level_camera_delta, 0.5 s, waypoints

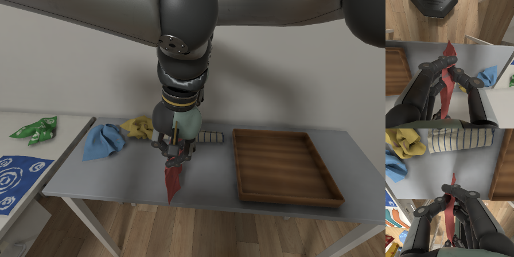R -19 318 467, -14 99 -3, 99 14 -10, 0, tips 0 -6 144, 23 -6 143, 0 9 148, -23 -6 144. L -44 322 281, -14 99 5, -99 -14 9, 0, tips 0 4 145, 23 5 143, 0 -11 150, -23 5 144. Base. Camera 551, 0 65 76, 100 0 0

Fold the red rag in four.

R517521498501501498500t500510495i500500500m500488495r500499499 L517522497501500500500t500487493i500500500m500515494r500502499 B500500500
